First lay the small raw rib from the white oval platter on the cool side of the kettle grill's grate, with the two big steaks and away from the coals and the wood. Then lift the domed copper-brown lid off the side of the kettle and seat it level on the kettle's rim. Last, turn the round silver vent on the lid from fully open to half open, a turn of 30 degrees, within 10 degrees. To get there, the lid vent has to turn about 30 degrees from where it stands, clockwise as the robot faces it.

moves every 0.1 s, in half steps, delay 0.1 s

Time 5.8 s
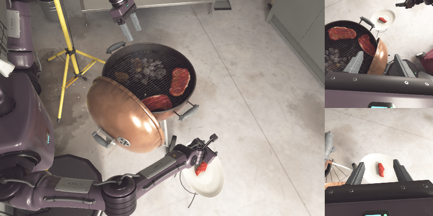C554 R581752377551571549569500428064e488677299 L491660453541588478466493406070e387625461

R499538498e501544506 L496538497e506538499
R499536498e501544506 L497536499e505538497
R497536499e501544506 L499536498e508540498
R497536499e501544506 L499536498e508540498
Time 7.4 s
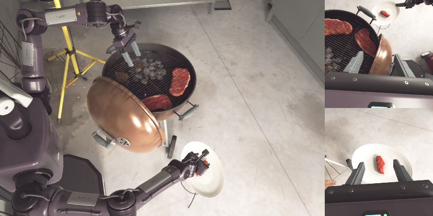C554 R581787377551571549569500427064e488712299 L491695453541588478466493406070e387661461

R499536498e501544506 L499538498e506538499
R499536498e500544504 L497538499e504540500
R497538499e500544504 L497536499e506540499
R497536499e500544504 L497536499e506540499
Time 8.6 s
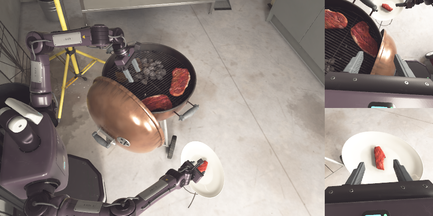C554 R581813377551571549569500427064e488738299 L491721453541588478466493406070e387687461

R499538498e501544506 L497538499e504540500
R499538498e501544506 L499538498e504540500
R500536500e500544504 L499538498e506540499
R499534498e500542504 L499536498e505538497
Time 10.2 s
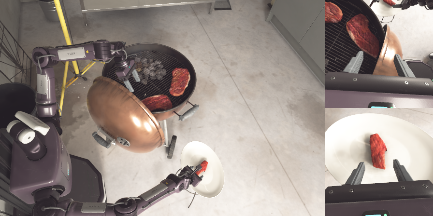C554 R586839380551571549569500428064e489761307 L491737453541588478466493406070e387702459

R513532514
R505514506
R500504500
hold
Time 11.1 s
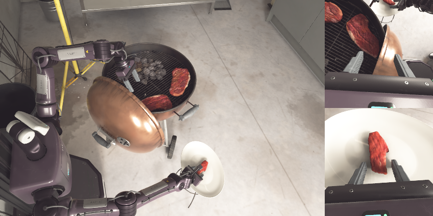C554 R588845383551570549569500428049e488770316 L490737453541588478466493406070e388703459

R498504496
hold
hold
hold
R498504496500502500496
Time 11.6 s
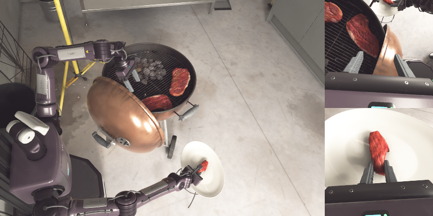C554 R588845383551571549569500428022e488770316 L490737453541588478466493406070e388703459

hold
hold
hold
R498498496 L499494498
R498488496498500501496e499490507 L499484498e503486501
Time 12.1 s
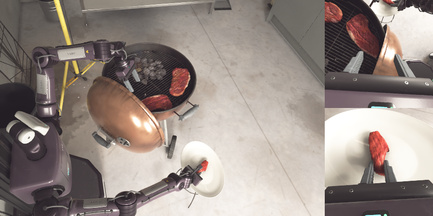C554 R588845383552570549569500427021e488770316 L491737453541588478466493406070e388703459

R498474496500500500509e497478508 L497472499e502472504
R497498499e499506507 L496500497e504498505
Re500522504 Le507518497
hold
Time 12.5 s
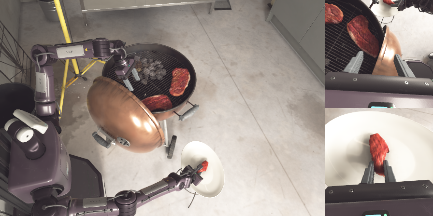C554 R588845383551571549569500427020e488767316 L490736453541588478466493406070e387700460

hold
hold
R497498499500500500497
hold
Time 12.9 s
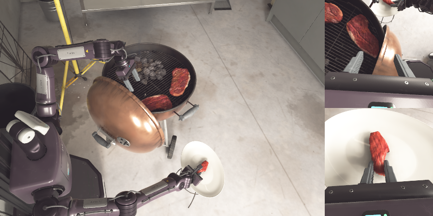C554 R588844383551571549569500427021e488768316 L491736453541588478466493406070e387701459

hold
hold
hold
R499498498500500500497
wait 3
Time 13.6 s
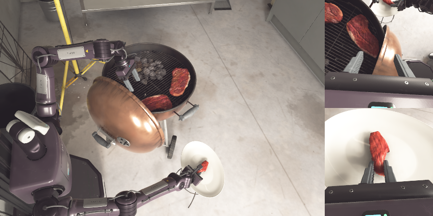C554 R588844383551571549569500427020e488768316 L491736453541588478466493406070e387702459

R497494499 L499494498
R497484499e500492504 L499486498e506486499
R499472498500500500497e498482505 L497474499e505474502
R498462496e498472505 L497464499e505464502
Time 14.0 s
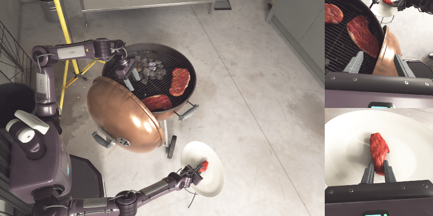C554 R588841383551571548569500427020e488765316 L491733453541588478466493406070e387699459

R497454499e500462504 L499456498e508458498
R497446499e501456502 L499448498e510454493
R497448499e501458502 L497450499e508456494
R499454498500500500497e500464504 L496456497e507458497
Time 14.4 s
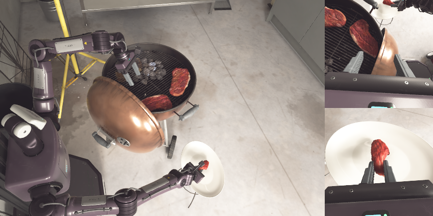C554 R588831383551571548569500427019e489755315 L491723453541588478466493406070e388689458

R497458499e498468505 L499458498e506460499
R497458499e500466504 L499458498e506458499
R498458496e500464504 L499458498e506458499
R497456499e500464504 L498456496e506458499
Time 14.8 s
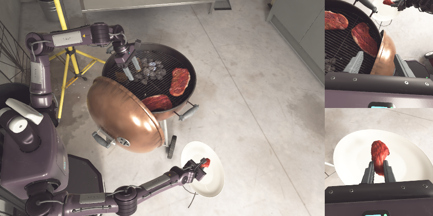C554 R588822383551571548569500427019e489746315 L491713453541588478466493406070e388680458

R497458499e498466505 L496460497e505460502
R497460499e498466505 L497460499e507460501
R497458499e498466505 L499458498e508460498
R497456499e500466504 L499458498e508460498
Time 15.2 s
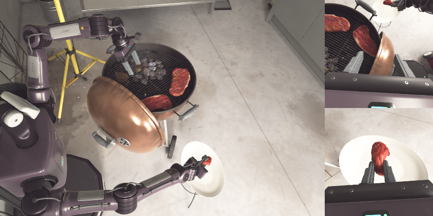C554 R588813383551571548569500427019e489737315 L491704453541588478466493406070e388671458

R498458496e500466504 L497460499e506460499
R499460498e499468507 L497462499e505462502
R497458499e499468507 L498460496e507462501
R497458499e500466504 L498458496e508460498
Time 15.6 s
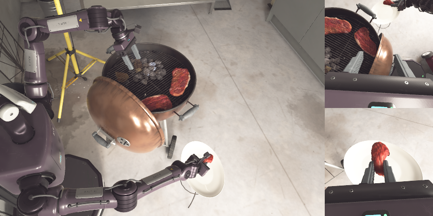C554 R588805383551571548569500427019e489731315 L491697453541588478466493406070e388664458

R496460497e498468505 L497460499e506460499
R497462499e499468507 L497462499e505462502
R497468499e498472510 L497468499e504464505
R497474499e498482510 L499478498e505472506
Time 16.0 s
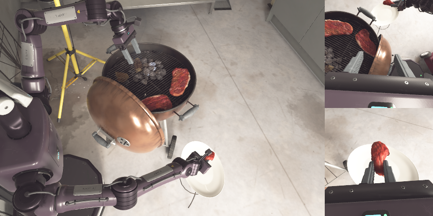C554 R588797383551571548569500427019e489722315 L491688453541588478466493406070e388655458

Re499494507 L499488498e506486504
R497496499502500499500
R497496499502500499497
R498494496
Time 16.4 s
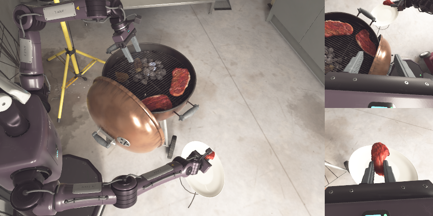C554 R588795383551571549569500427019e488719315 L491687453541588478466493406070e387652459

hold
hold
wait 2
R485478505502490499500 L501500497499504498500
R468456513502482499500 L503502496497506495500
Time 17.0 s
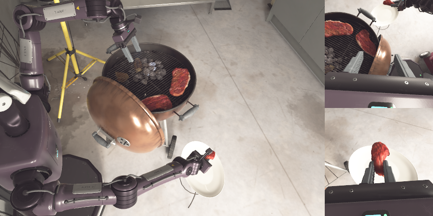C554 R588795383551571549569500427018e489719315 L491686453541588478466493406070e387652459

R457438520504474500500 L505506496497510493500
R448430526505468502500 L506508495496512491500
R444426531505466502500 L511514495496512491500
R440424532505464502500 L509518496496512491500
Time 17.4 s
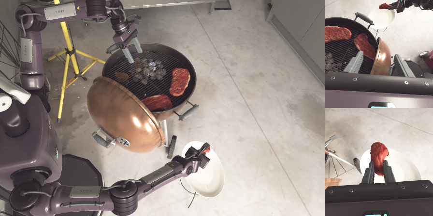C554 R580783388541569559581502442018e489709307 L492688452544586473459492409070e387655463

R441422534506464504500 L508520494496514491500
R440424537506466504500 L509522491495514489500
R438426538505466502500 L510526493495512489500
R437428540505464502500 L510528493493512490500
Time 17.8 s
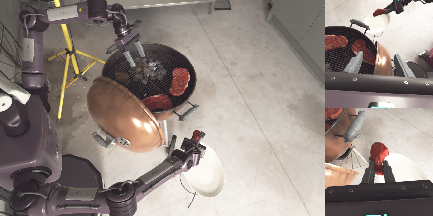C554 R565765397520567571595506468018e488698303 L495694451547581464448492415070e386662471

R436428543506464504500 L510530493493514490500
R436434543506466504500 L510534493495514489500
R436438543506466504500 L509534491495512489500
R435442541506464504500 L511536490495512489500
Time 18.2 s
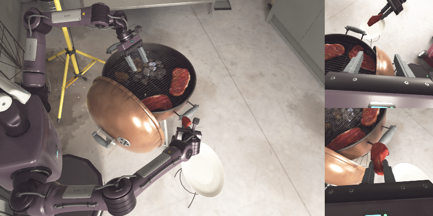C554 R553751405501565576599508491018e487694305 L498700450549576457440493420070e386668475

R435446541505464502500 L511538490495512489500
R436452543505466502500 L512538492495512489500
R436458543506466504500 L510538493496512491500
R437462540506466504500 L510538493496512491500
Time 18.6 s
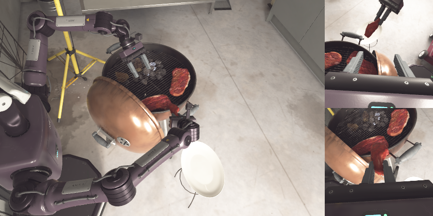C554 R537739417477561576597510522018e485691314 L501710449550569448431495427070e387676480

R439470540505466502500 L510538493495512489500
R439474540505466502500 L510538493493512490500
R442480536505466502500 L511534495494512492500
R446486532505468502500 L511530495497510493500
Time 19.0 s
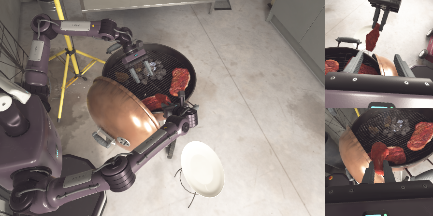C554 R524733426457558569588511547018e484692326 L504719447549563440425497434070e388681483

R456490523504474500500 L509524496497508493500
R467494515504482500500 L505518496497506495500
R483496506503492501500
L499500498
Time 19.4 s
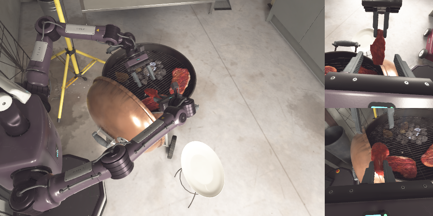C554 R516731432445556562578509562018e482695334 L506724447548560436421499439070e390683484

hold
R496498495
hold
hold
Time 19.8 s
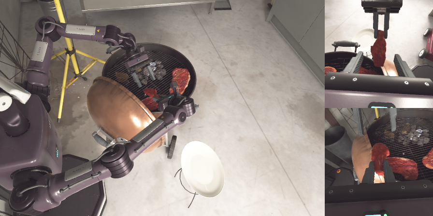C554 R516731432445556562578510562018e482695334 L506724447549560436421499439070e390683484

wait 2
L498496496
R497498495
hold
R496496495500498500497
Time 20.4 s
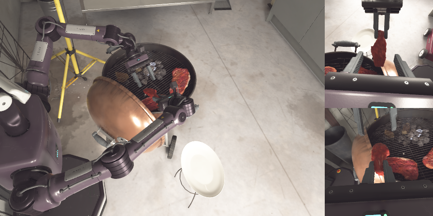C554 R516731431445556562578510561018e482695333 L506724447549560436421499439070e390683484

R496498497
hold
hold
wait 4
L508510483
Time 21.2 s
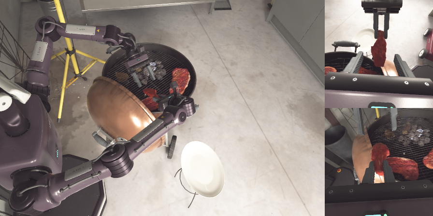C554 R516731432444556561578510562017e482695334 L506724447549560436421499439070e390683484

L517522470
L524530462
L525532464499500498500
L520526468
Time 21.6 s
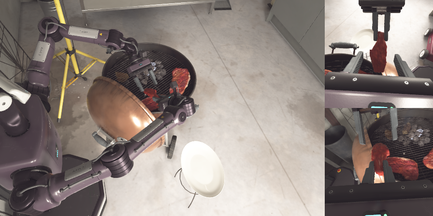C554 R516731431444556561578510562017e482695334 L509729442548560436421499439070e394683483

L514516478
R496496495 L506508489
hold
hold
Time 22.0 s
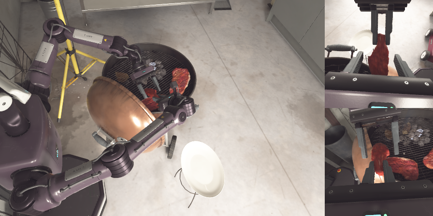C554 R516731431444556561578510562017e482695334 L513733437549559436421499439070e398684483

L497498499500498500497
hold
L498498496500500500500
hold
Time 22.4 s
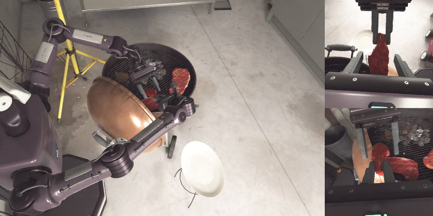C554 R516731431444556561578510562017e482695334 L513733437549559436421499438069e398684483

L499498498500500500497
hold
R496498497 L498498496500500500497
hold
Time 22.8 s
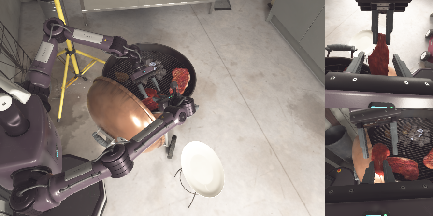C554 R516731431444556561578510562017e482695334 L513733437549559436421499438061e398684483

L497498499500500500497
L497498499
L499496498500500500497
hold
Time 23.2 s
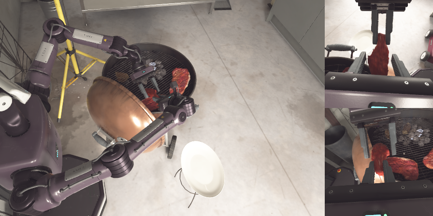C554 R516731431444556561578510562017e482695334 L513733437549559436421498438058e398684483

L498498496502500499497
hold
L497498499500500500497
hold
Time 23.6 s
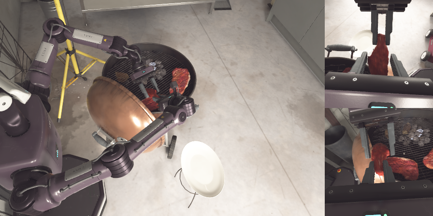C554 R516731431444556561578510562017e482695334 L513733437549559436421499438049e398684483

L499498498500500500497
hold
L498498496500500500497
hold
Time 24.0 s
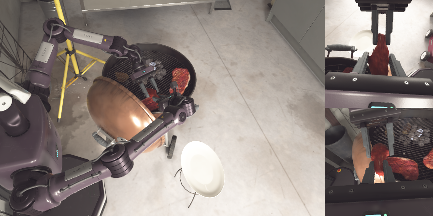C554 R516731431444556561578510562017e482695334 L513733437549559436421499438043e398684483

L497498499500500500497
hold
L499498498500500500497
hold
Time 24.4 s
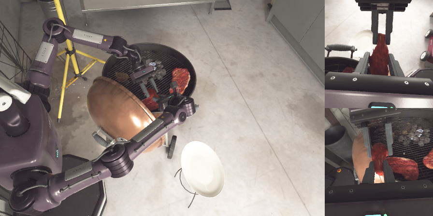C554 R516731431444556561578510562017e482695334 L513733437549559436421498438041e398684483

L498498496502500499497
hold
L499498498500500500497
L499498498
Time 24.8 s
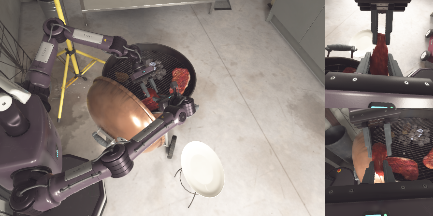C554 R516731431444556561578510562017e482695334 L513733437549559436421499438036e398684483

L499498498500500500497
hold
L498496496499500498497
hold
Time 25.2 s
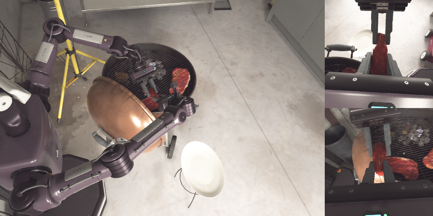C554 R516731431444556561578510562017e482695334 L513733437549559436421498439031e398684483

L499498498500500500497
hold
hold
R496500497500500500540
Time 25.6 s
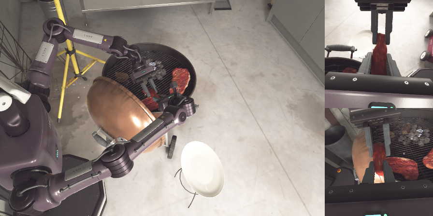C554 R516731431444556561578510562017e482695334 L513733437549559436421498439030e398684483

R496500497500500500540
R494498496500500500540
R496498495500500500538
L496498497500500500497
hold
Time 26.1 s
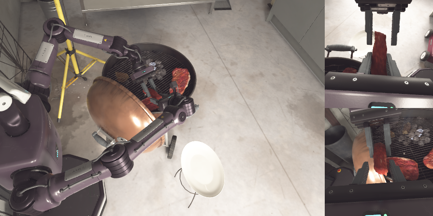C554 R516731431444556561578510562059e482695334 L513733437549559436421498439030e398684483

R496498497
hold
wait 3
R513484481
R528468460 L501498502502498499500
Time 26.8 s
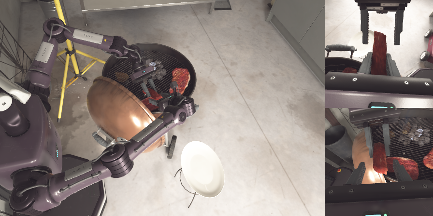C554 R516731431444556561578510562062e482695334 L513733437549559436421498439029e398684483

R536464441503500501500 L509500524504492503500
R539470429 L517504550505484506500
R539482418 L520512575509476509500
R537492414499502498500 L519516593510472511500
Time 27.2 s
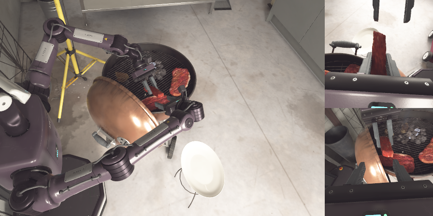C554 R526724418444555562578509562062e484694328 L516735445552563442427498432029e399682482

R538498411496504497500 L515522597510470511500
R538500411494504496500 L510530597510468513500
R538500411492504497500 L507538596510468513500
R538500411491508495500 L508544593510468513500
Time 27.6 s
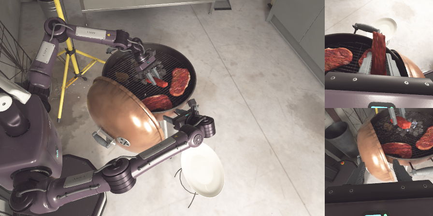C554 R535724399447559561580510559062e486692318 L519741467557571460445497417029e401681481

R536502412490510493500 L512552587509468514500
R533502414491512495500 L515558579508468512500
R523502427492512497500 L519566573507468510500
R514498445494510496500 L521570568506468508500
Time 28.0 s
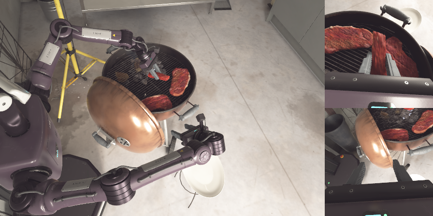C554 R543724380454564562585511552062e485688307 L523753487557579478467498406029e409684480

R503498470497506499500 L518574547505476506500
L510578526504486503500
L504576509501492502500
R497500499 L501570502
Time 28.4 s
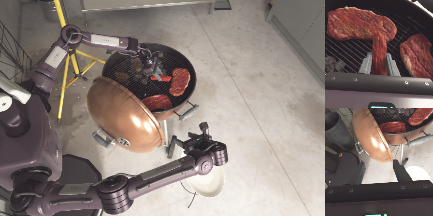C554 R545724375457566562587511548062e485686304 L526769496556582489481500402029e415689479

L498552496502500499500
L496534497
L498516496e515508495
R496498497 Le513500494
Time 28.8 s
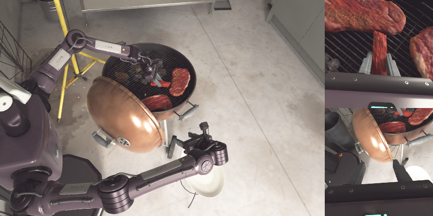C554 R545724375457566562587511548062e485686304 L526782496556582490482500402029e418695479

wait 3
R496498497
hold
R495498498
hold
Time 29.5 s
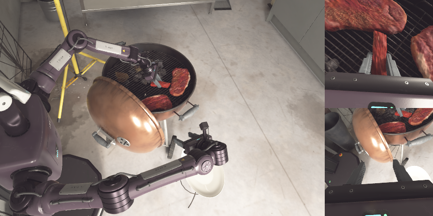C554 R545724375457566562587511548062e485686304 L526782496556582490482500402029e419694479

hold
hold
L497496499500500500531
hold
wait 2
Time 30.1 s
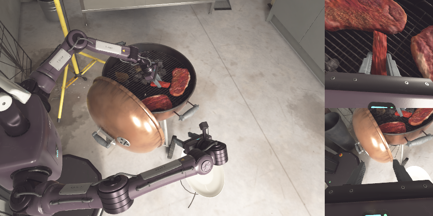C554 R545724375457566562587511548062e485686304 L526782496556582490482500402034e419694479

hold
hold
hold
hold
L495468498
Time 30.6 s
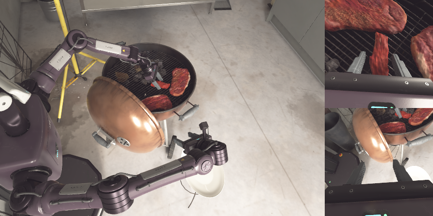C554 R545724375457566562587511548062e485686304 L526782496556582490482500402060e419694479

L490434498
L487408495499500498500
L482400491497502499500
L479400474492504497500
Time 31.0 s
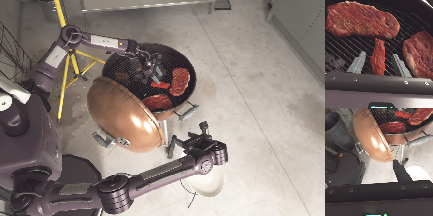C554 R544724375457566562587511548062e485686304 L524767496557581489482499402060e414688480

L477404456486508493500
L475410441481510491500
L470418432477512493500
L466424423474512492500
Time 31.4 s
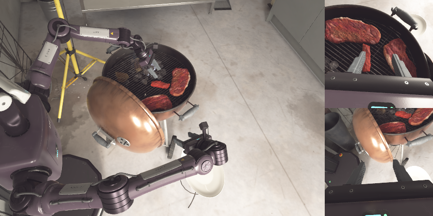C554 R544724375457566562587511548062e485686304 L519747486560576476476489404060e403682481

L463428416472512491500
L457438412470514492500
L454444411467514491500
L450454408465512492500
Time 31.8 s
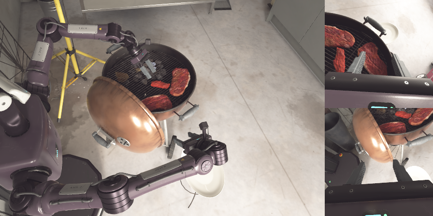C554 R544724375457566562587511548062e485686304 L509731465561563453465468412060e387687486

L448464407466512494500
L446474408464512495500
L445482406463512497500
L443490407463512497500
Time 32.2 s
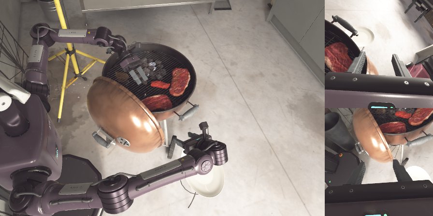C554 R544724375457566562587511548062e485686304 L497725445559546433456448426060e377699488

L441498411464510499500
L439508412464508499500
L437516413465508501500
L439524416464506504500
